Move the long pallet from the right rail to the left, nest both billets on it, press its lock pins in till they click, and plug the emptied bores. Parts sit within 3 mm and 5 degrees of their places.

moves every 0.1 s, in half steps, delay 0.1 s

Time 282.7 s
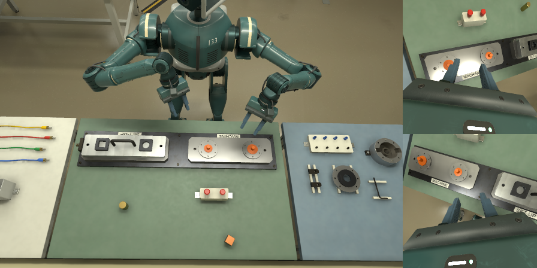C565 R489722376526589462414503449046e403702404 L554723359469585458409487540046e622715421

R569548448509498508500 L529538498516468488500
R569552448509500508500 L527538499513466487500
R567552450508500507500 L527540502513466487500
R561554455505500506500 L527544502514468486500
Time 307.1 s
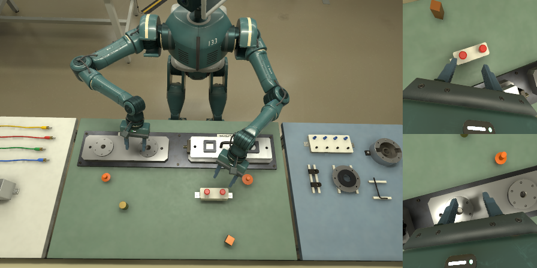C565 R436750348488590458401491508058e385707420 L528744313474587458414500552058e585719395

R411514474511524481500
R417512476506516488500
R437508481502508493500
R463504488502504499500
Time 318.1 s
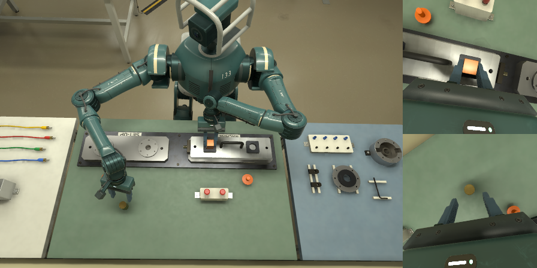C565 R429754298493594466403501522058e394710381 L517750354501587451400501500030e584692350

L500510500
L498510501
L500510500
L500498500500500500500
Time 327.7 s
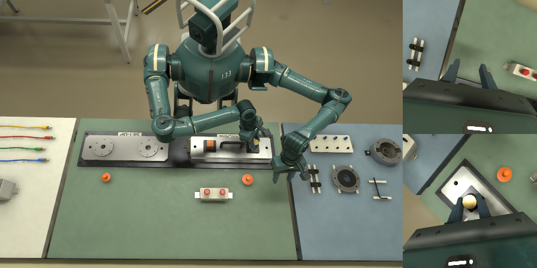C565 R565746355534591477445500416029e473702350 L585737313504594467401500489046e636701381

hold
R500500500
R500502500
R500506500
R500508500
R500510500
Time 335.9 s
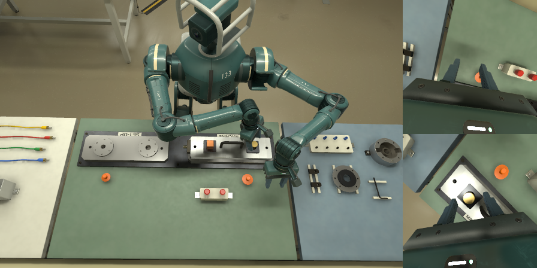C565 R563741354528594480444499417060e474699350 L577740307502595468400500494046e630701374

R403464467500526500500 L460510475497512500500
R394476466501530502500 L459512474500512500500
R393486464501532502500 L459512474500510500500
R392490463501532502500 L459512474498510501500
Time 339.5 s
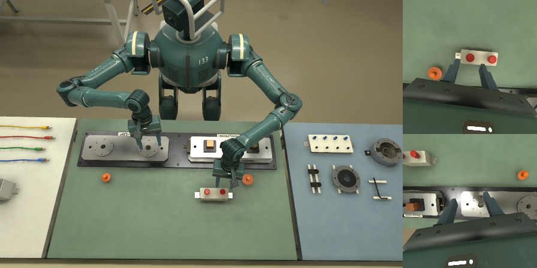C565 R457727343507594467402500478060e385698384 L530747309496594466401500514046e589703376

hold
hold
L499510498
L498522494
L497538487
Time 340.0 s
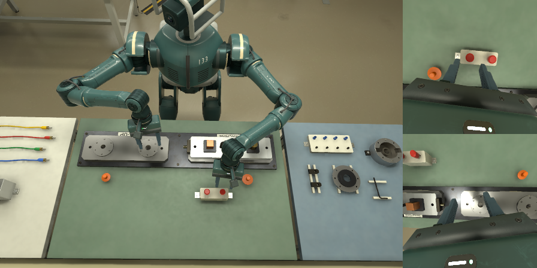C565 R457727343507594467402500478060e385698384 L530748309496594466401500514046e589704376

L498548484
L498548484
L499540486500500500486
L498524491
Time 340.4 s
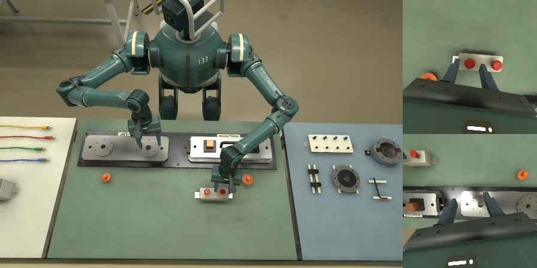C565 R457727343507594467402500478060e385698384 L529757306496594467401500514046e587708375

L499512496
hold
hold
L500500500500500500468
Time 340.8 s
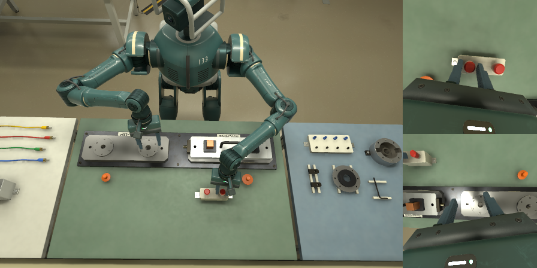C565 R457727343507594467402500478060e385698384 L529760305496594467401500514032e586709375

hold
hold
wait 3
R508502494500500500486 L500484500
R519504488 L500466500
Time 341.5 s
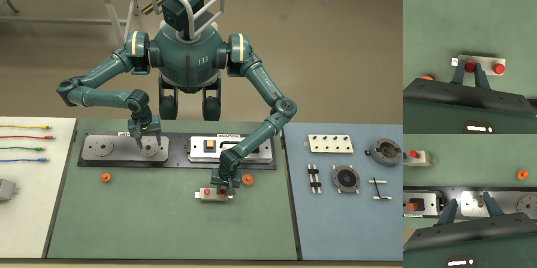C565 R457727343507594467402500478060e385698384 L529760305496594467401500514023e586709375

R537510476500496500500 L500438500
R552512466500494500500 L502420503
R568516457497490500500 L517422515500498500500
R575516453497488500500 L536440533500494500500
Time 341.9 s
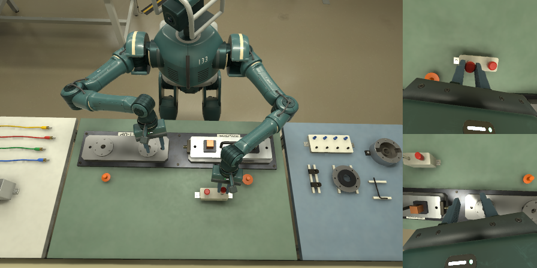C565 R464729339508594467403500476046e391699380 L529748305496594466401500514023e586704375

R579518451497486500500 L559458555500486500500
R579518451497486500500 L574470572500478500500
R579518451496486498500 L583480580501476502500
R577516449498486497500 L586484580501476502500
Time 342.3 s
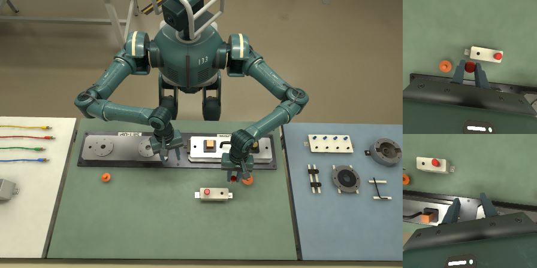C565 R480732329511594467406499467046e405700372 L540739316499594466400500505023e597701382

R577518449499486498500 L587488582502474499500
R577520449497486500500 L586492580502474499500e563496577
R577524452496486498500 L587492582502474499500
R573526453496486498500 L587492582501474502500
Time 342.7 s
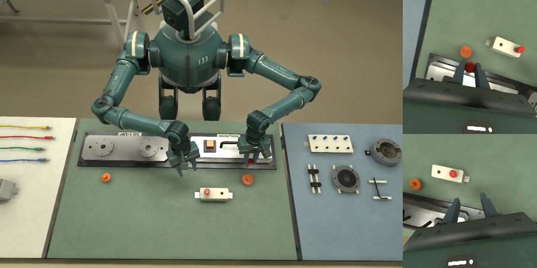C565 R496736319515593467409499458046e421701367 L557736332505594466401500487023e611701397

R562530459496490498500 L584496581501474502500
R551534468497494500500 L581504577502476499500
R531534481499496498500 L564516562502484499500
R514530489 L547528544502492499500
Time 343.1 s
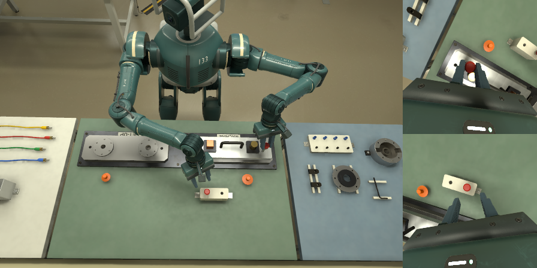C565 R509743311518593467413499451046e435704366 L575735349510594467405500470023e622703416

R502524493 L524530521
R502518499 L509526508500498500500
R500510500 L501518502
L500508500
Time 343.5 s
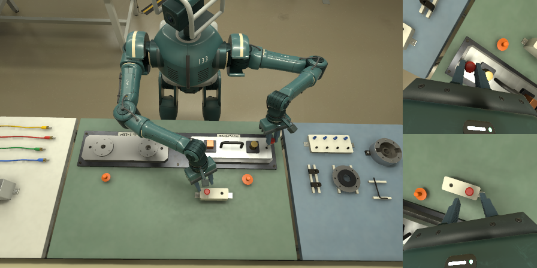C565 R511748309519593467413500450046e437706365 L581740355512594468406500466023e625705425

hold
hold
L500502500
L497506500
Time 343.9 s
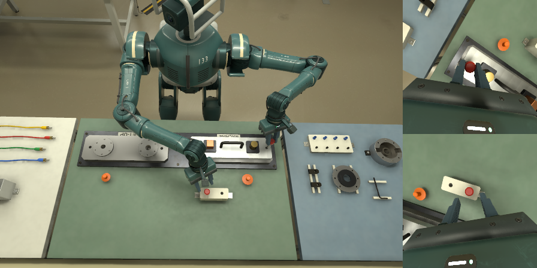C565 R511748309519592467413500450046e436707365 L581741355512594468406500466023e625705426

L497508500
L497510500
L498510501
L500510500
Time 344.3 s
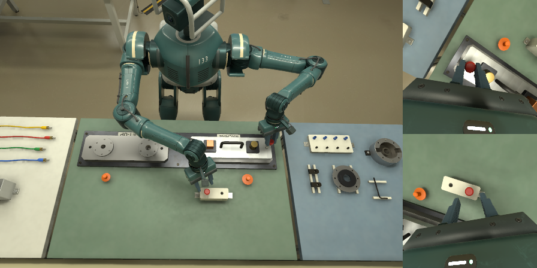C565 R511748309519592467413500450046e436707365 L580743355512594468406500466023e625706425

L500510500
L500512500
L501512502
L500514500
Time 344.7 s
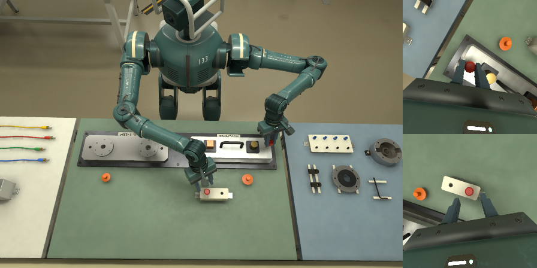C565 R511748309519592467413500450046e436707365 L580745355512594468406500466023e625706426

L500510500
L500510500
L500510500
L500512500
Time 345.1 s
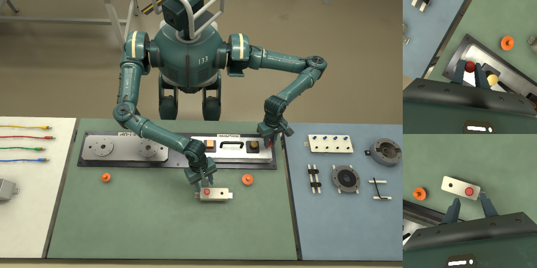C565 R511748309519592467413500450046e436707365 L580748355512594468406500466023e625707426

L500514500
L500516500
L500514500
L500514500
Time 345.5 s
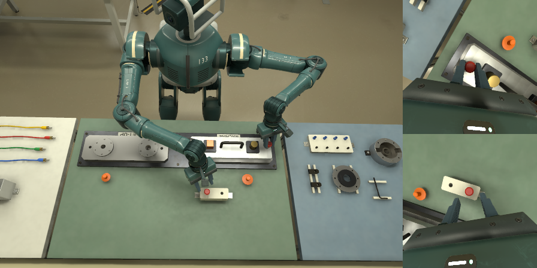C565 R511748309519592467413500450046e436707365 L580750355512594468406500466023e625707427

L500518500
L500520500
R502502499 L502524499
L502524499
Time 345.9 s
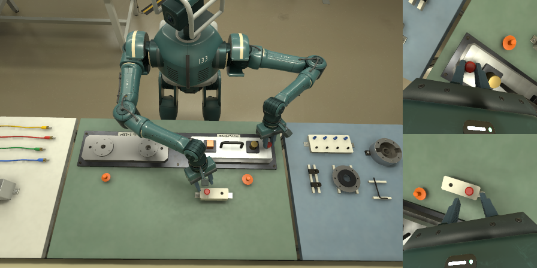C565 R511748309519592467413500450046e436707365 L580751355512594467406500466023e625707427

L500522500
L500522500
L500522500
L500520500
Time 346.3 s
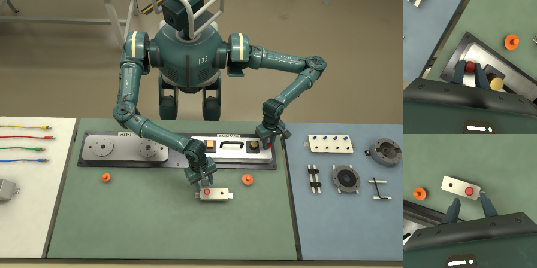C565 R511748309519592467413500450046e436707365 L580754355512594467406500466023e625708427

L500520500
L500524500
L500526500
L502502499501500502500
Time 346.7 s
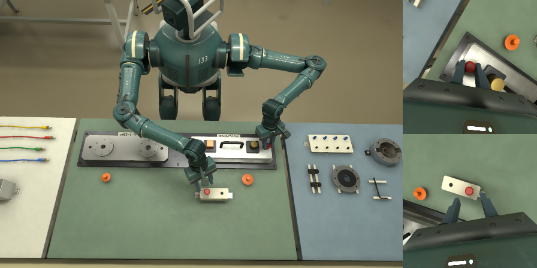C565 R511748309519592467413500450046e437707365 L580754355512593466406500466023e625708427

L502500499504500502500
hold
hold
hold
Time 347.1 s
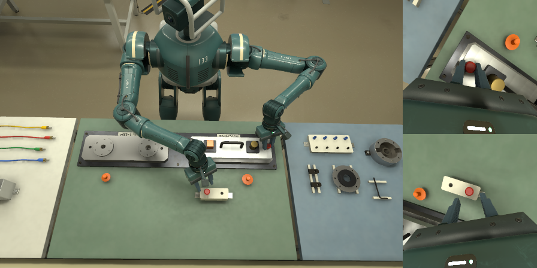C565 R511748309519592467413500450046e436707365 L580755355512594468406500466023e625708427

hold
R503510498 L500500500500500500512
R505520493
R509536488
R510546484
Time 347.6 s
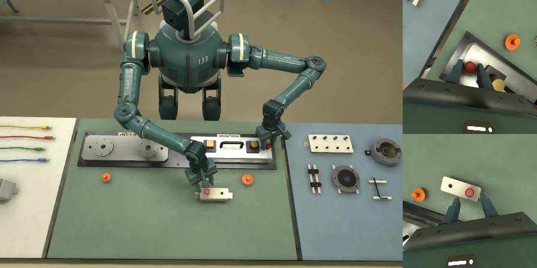C565 R512751308519592467413500450046e437707365 L581755355511594468406500466035e625708427

R510544484
R507534487500500500485
R504522492
hold
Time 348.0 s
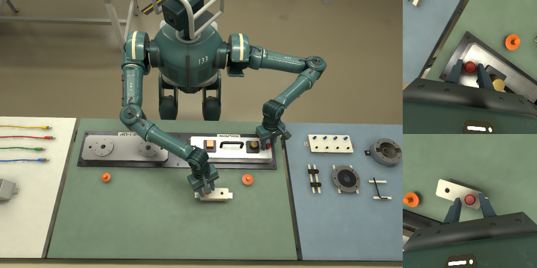C565 R514759305518593467413500450037e441711366 L581755355512594468406500466035e625708427

R502504499
R500502500
R500502500500500500469
hold
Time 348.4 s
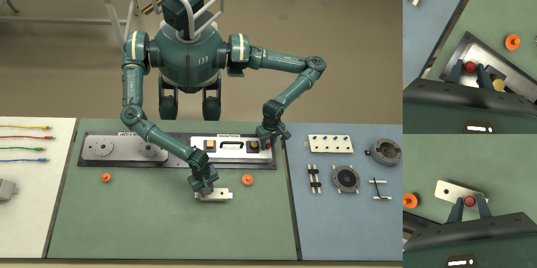C565 R514760305519593467413500450027e442712366 L581755355511594468406500466035e625708427

hold
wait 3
R500486500 L500490500
R500468500 L500478500
R500440500 L500462500
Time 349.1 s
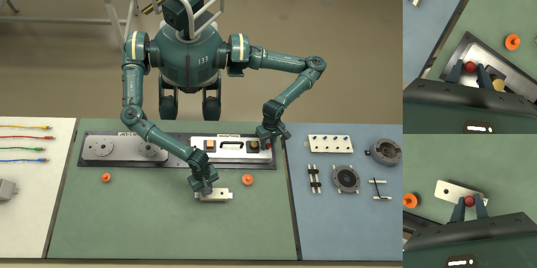C565 R514759305519593467413500450023e442712366 L581754355511594468406500466035e625708427

R500422503 L498454497503502500511
R495424517 L485456481503504500500
R492438535500498500500 L472466464500508500500
R484454561500496500500 L458478447500512500500
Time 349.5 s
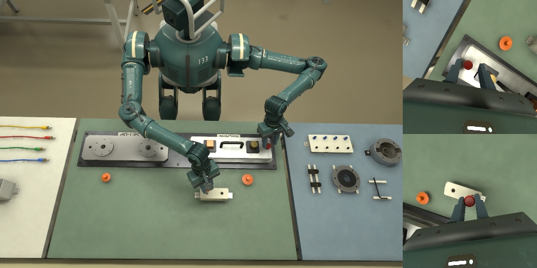C565 R514745306519593467413500450023e441705366 L580746353511594468406500467044e624706424

R478464586500492500500 L449490436503516500500
R475474601500492500500 L446500431503518500500
R473482605501492502500 L446506431503518500500
R474486607501492502500 L448516434500518500500e461494434
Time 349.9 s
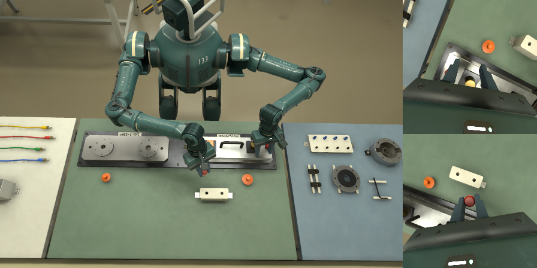C565 R510737322520592467415499447023e429701366 L570743341507595469403500477046e619705409

R474490607503490500500 L452528439500518500500
R475496604503492500500 L464538454500514500500
R476504595501492502500 L477544470501510502500
R481518573 L489540486
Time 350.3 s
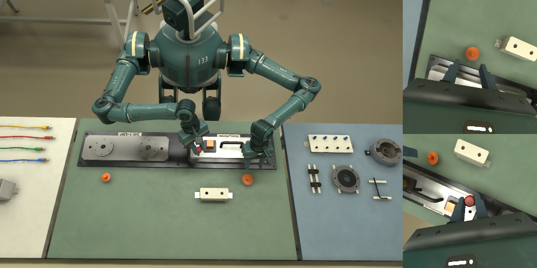C565 R504735344522592468419500442023e418700368 L560748328504595470401500489046e612706397

R488528550 L498532494
R494530525 L499522498
R499524508 L500516500
R501514502 L500508500
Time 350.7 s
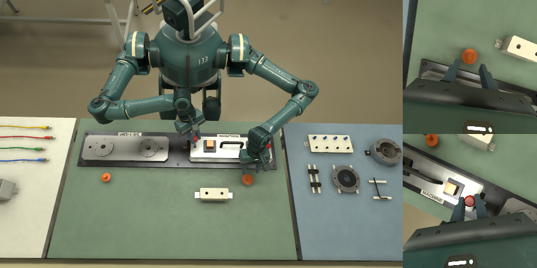C565 R501739355522592469420499440023e415702368 L559755326502595470400500491046e611708395

R500508500 L500504500
hold
hold
hold
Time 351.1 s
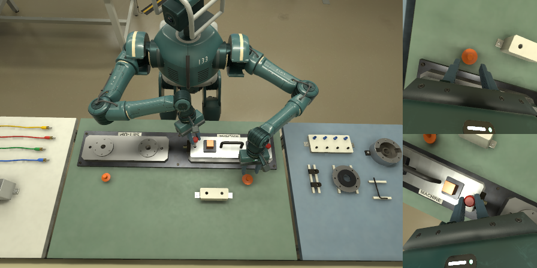C565 R501741355522592469420499440023e415704368 L559756326502595470400500491046e611709395

R502500499
R500504497502500499500
R500508497
R499510498
R500512500
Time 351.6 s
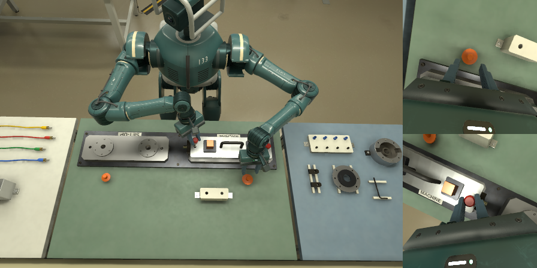C565 R501743355523593470420500440023e414704368 L559756326502595470400500491046e611709395

R500512500
R500512500
R500512500
R500512500
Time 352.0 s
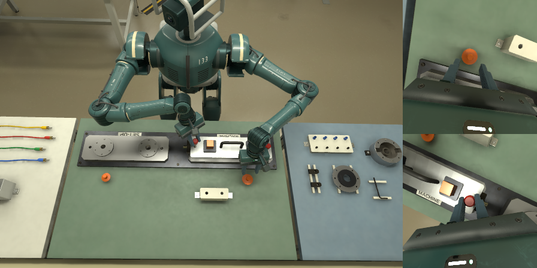C565 R501745355523593470420500440023e414706368 L559756326502595470400500491046e611709396

R500512500
R500510500
R500510500
R500512500
